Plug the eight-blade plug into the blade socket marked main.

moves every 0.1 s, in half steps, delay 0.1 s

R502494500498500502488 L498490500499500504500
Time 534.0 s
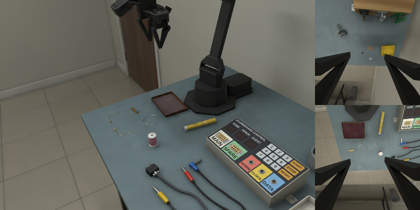C532 R494577448501600500545500411066 L575608235501600500545500411066

R496500491498506502500
R487512475496514499500
R474534448495528497500
R463558421493544494500
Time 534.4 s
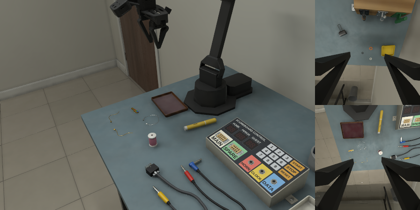C532 R493578446501600499541499409054 L575608235501600501545500411066

R455576399493560493500
R454590387492568488500
R455596379493572486500
R459600378493574486500
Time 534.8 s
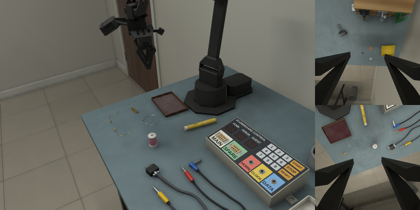C532 R486589432504600495508494401054 L575608235501600501545500411066

R466608377495574485500
R472614378495574485500
R479622382497572485500
R487628391497570485500
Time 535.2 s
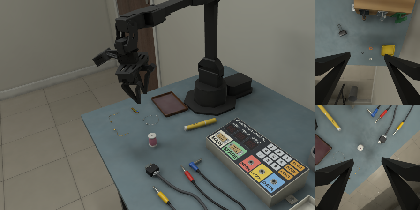C532 R481607413510599490466494406054 L575608235501600501545500411066

R499630406499564485500
R508632422499558485500
R517620438500546488500
R522602453500534492500
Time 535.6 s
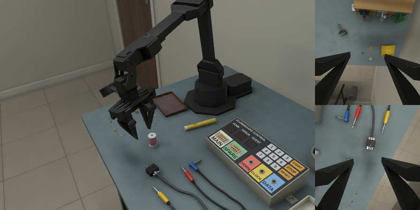C532 R480627399513598486434498425054 L575608235501600501545500411066

R520576469501522496500
R516554481
R510534490
hold
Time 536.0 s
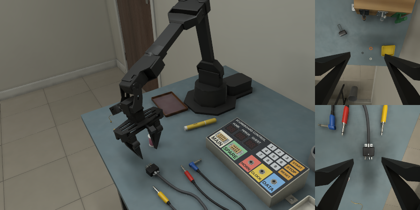C532 R483639394514598485426500433054 L575608235501600501545500411066

hold
hold
R501502496498502498497
R499510494491506494496
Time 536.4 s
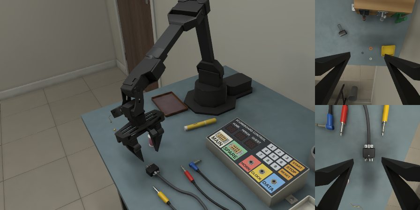C532 R483641394514598485426500433053 L575608235501600501545500411066

R497520493486508489500
R496538491484510489497
R498552489488510489500
R505560487
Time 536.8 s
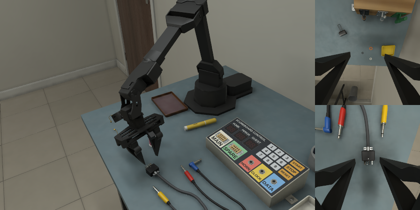C532 R483644393518596478423500436047 L575608235501600501545500411066

R509556487495504497500
R508544491
R507530493
hold
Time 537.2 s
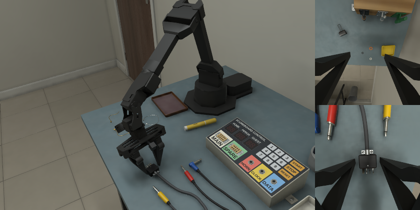C532 R484653392520595476422500438047 L575608235501600501545500411066

hold
hold
R501500496498500500497
R501500496498500500496
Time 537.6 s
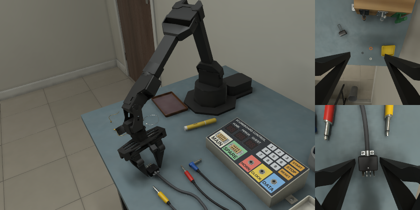C532 R484654391520595476422500438047 L575608235501600501545500411066

hold
R500498498500500500497
hold
R500496498500500500497
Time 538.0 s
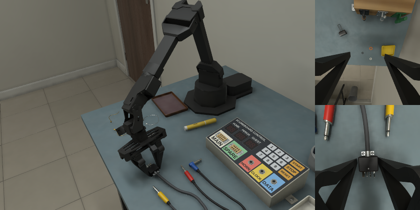C532 R484655391520595476422501438040 L575608235501600501545500411066

hold
R500496498500500500497
hold
R500496498500500500497
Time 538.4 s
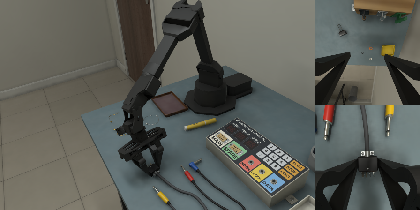C532 R484655391520595476422501438035 L575608235501600501545500411066

hold
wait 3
R495460493490500500500
R490420490478498496500
R490374488460496484500
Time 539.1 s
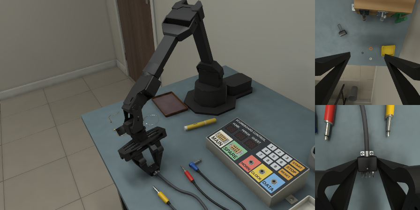C532 R484655391521595476422501438033 L575608235501600501545500411066

R490332488440492474500
R494320491422482470500
R496332497409472477500
R495362497405462505500
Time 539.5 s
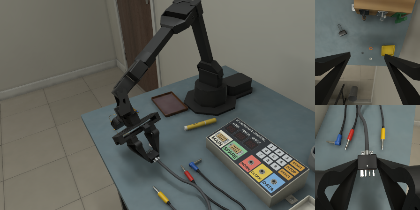C532 R485638391540579454427497432033 L575608235501600501545500411066

R492396498409458537500
R494428499420456563500
R496446499429456579500
R496456497437454587500
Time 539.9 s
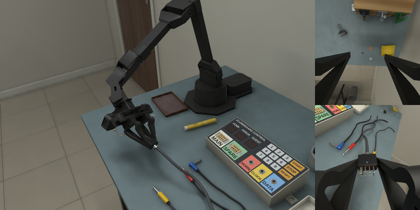C532 R485627391545560434446460426033 L575608235501600501545500411066

R496460497443452591500
R498464498447448591500
R498466498451446592500
R498478498454440589500
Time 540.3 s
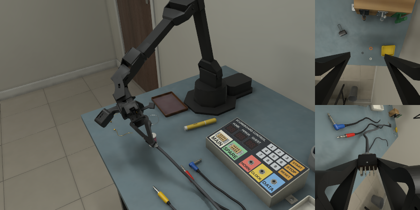C532 R484626391537557427501421439033 L575608235501600501545500411066

R499486496458436585500
R499490496461432582500
R501492494463428580500
R499494494466424579500
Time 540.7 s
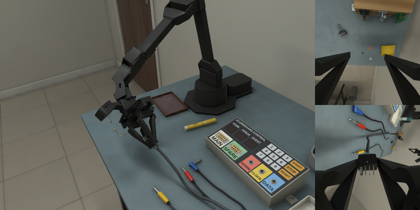C532 R484626391537558427556424468033 L575608235501600501545500411066

R499498494466422579500
R499498496468420575500
R499502496471418574500
R499512496479416573500
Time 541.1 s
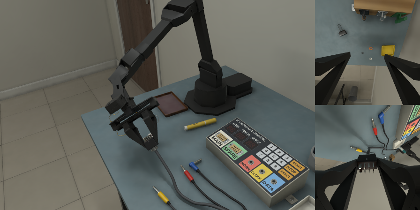C532 R485627391542562434588454512033 L575608235501600501545500411066

R497526495489416575500
R496546497509420577500
R495562497527428579500
R491576496551450580500
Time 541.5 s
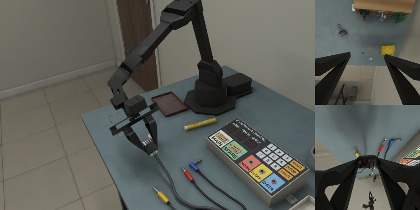C532 R485633391541577451584490554033 L575608235501600501545500411066

R487578495570470579500
R487566495580486579500
R485548495583490582500
R485530493581492582500
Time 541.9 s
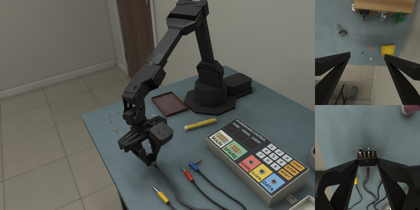C532 R484646393510599492577498564033 L575608235501600501545500411066

R487518493580492579500
R489514492571494572500
R492516488559494561500
R495520487538496542500
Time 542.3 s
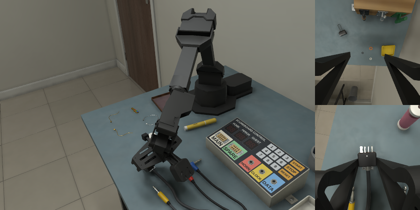C532 R483652393471590534575500566033 L575608235501600501545500411066

R495522485522496525500
R495514487
hold
hold
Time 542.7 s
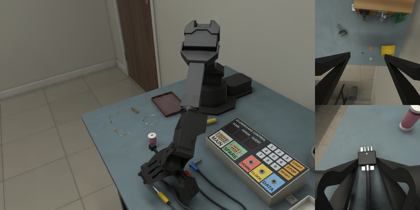C532 R482655392459579545574501567033 L575608235501600501545500411066

hold
R498496491497500504490
R498490491496500501490
R497470493491502496490
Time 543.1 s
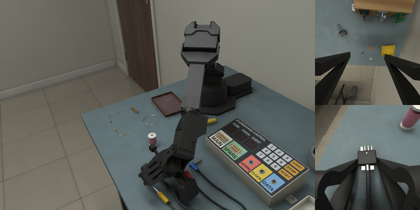C532 R482656392458579545574501567032 L575608235501600501545500411066

R497444495484504489500
R504416501477506473500
R516392503472504458500
R538378506471498441500
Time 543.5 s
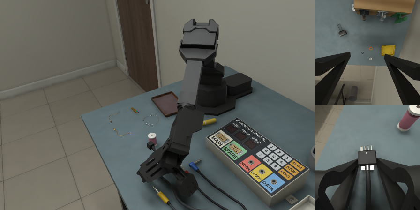C532 R483653393467584543575495567032 L575608235501600501545500411066

R560380506473490431500
R581390502477480424500
R594404499479472422500
R601424496485466423500
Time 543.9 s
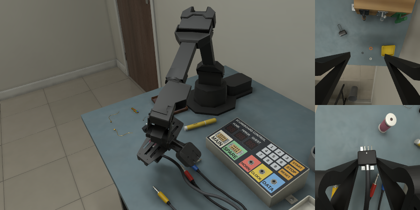C532 R493642396501593536563472572032 L575608235501600501545500411066

R603440494487462422500
R604448501489460422500
R603456506489458422500
R598460512489456422500
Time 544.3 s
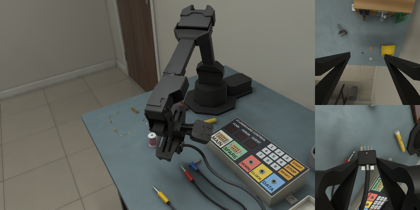C532 R510635397534587536530454583032 L575608235501600501545500411066

R595466515487456422500
R588470520483456421500
R580470526479458422500
R569464532470462427500
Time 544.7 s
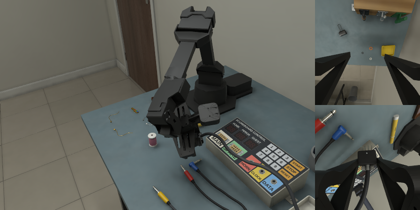C532 R522631399555573541494455589032 L575608235501600501545500411066

R560460537463468431500
R546466536459478441500
R532472533459486453500
R521474527464494468500
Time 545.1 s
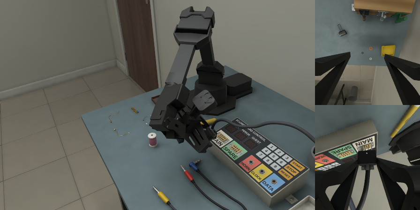C532 R532629404573552543461481590032 L575608235501600501545500411066

R512478521469498482500
R508478512477500491500
hold
hold
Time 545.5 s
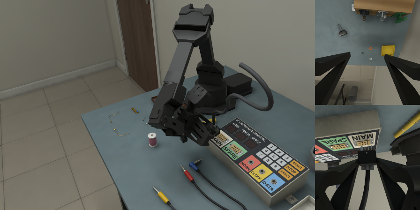C532 R534629408579548539458496590032 L575608235501600501545500411066

hold
hold
hold
hold
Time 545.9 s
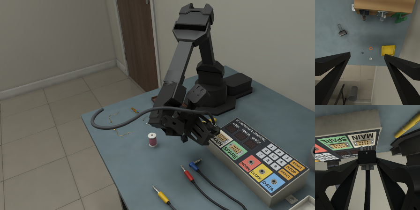C532 R535629408579547539457497590032 L575608235501600501545500411066

R506478499490502500500
R512478500488502498500
R520478500487502493500
R527480499487504493500
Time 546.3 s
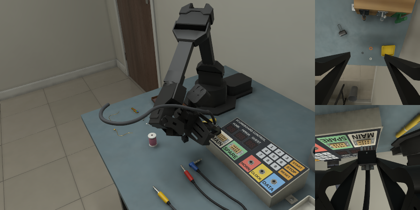C532 R535629408580547538458498591032 L575608235501600501545500411066

R525494499491502492500
R520508500495502495500
R514514501
R510516500
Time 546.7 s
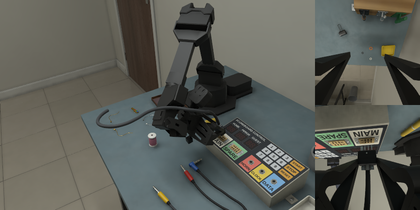C532 R539630408582544536459503591032 L575608235501600501545500411066

R506514499
hold
R504504499500500498500
hold
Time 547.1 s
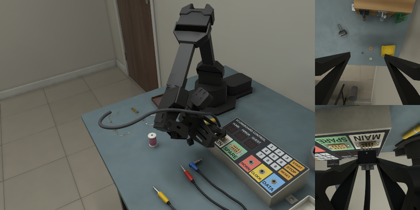C532 R539632408583544535459503591032 L575608235501600501545500411066

hold
hold
hold
hold
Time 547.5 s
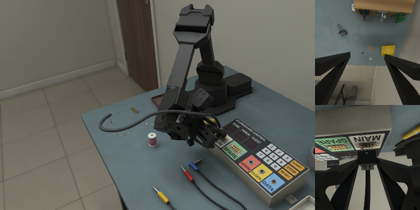C532 R539633408583544536459503591032 L575608235501600501545500411066

R500488500494502501500
R498484502490502500500
R497492504492502498500
R497502504496502499500
R498504502498502500500
hold
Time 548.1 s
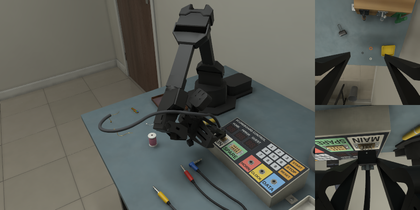C532 R539633409583543535460504591032 L575608235501600501545500411066

R504494499496500501500
R510486500493500503500
R509496498496500501500
R507508497498500502500
R505510497
hold
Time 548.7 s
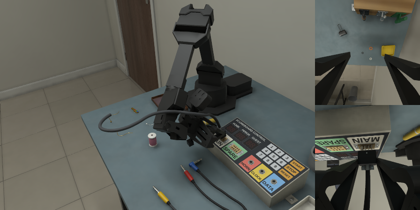C532 R539634409583543534460504592032 L575608235501600501545500411066

hold
R504500499497500504500
R504490499495500505500
R506486499493500505500
R507486497
R503492495495500503500
R497500493498500502500
R499506496
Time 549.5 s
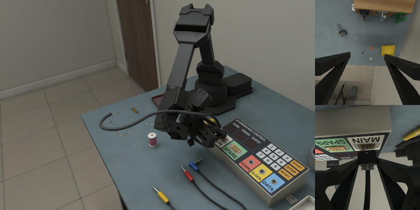C532 R540634409583544534460504592032 L575608235501600501545500411066

R504510499498500500500
hold
hold
R504506499500500500500
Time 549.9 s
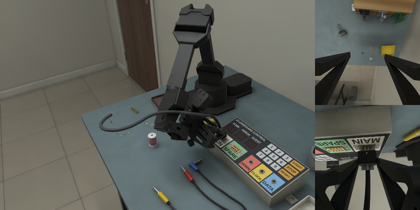C532 R540634409583544534460504592032 L575608235501600501545500411066

hold
hold
R504508499
hold
R504512501
R504516501
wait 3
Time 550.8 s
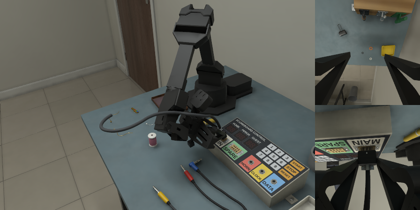C532 R540635409583544534460504592032 L575609235501600501545500411066

R504506501
R502500500500500500510
R502498500498500500505
hold
hold
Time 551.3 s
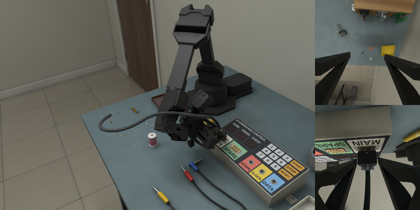C532 R540635409583544534460505592037 L575609235501600501545500411066

R502494500
R498482498496500501500
R495468495493498505500
R491456494491498504500
R487448493
R487446491489498506500
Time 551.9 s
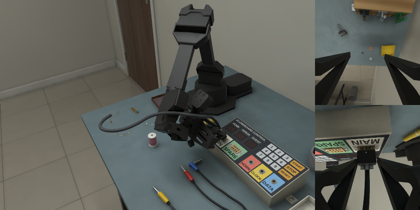C532 R540634409583543535460504591037 L575609235501600501545500411066

R487450491491498504463
R489458492491498504500
hold
hold
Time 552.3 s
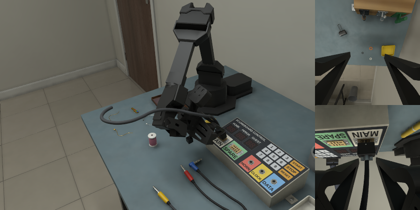C532 R538630409583543536459505591028 L575609235501600501545500411066

hold
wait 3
R500502498497500504500
R506528499502500500500
R512538500504500501500
